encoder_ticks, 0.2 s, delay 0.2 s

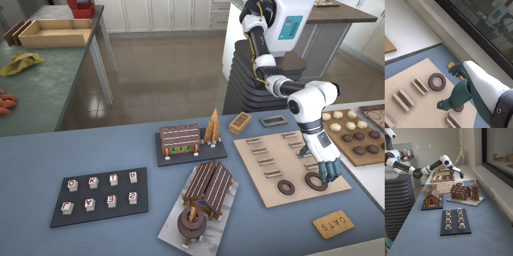R joints 60 2 62 19 -83 -16, 702 -191 90, -1 11 -99, 94 35 3, 86, tips 15 -4 124, 21 97 125, 4 97 125, -12 98 122, -27 99 105. Torso joints 304. Base. Camera 998 -679 624, -69 17 -70, 20 98 4
2729,2073,2754,2267,1104,1863,86,15,-4,124,21,97,125,4,97,125,-12,98,122,-27,99,105,304,0,0,2048

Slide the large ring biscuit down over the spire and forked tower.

2743,2020,2641,2180,1218,1824,86,15,-4,124,21,97,125,4,97,125,-12,99,122,-27,99,106,304,0,0,2048
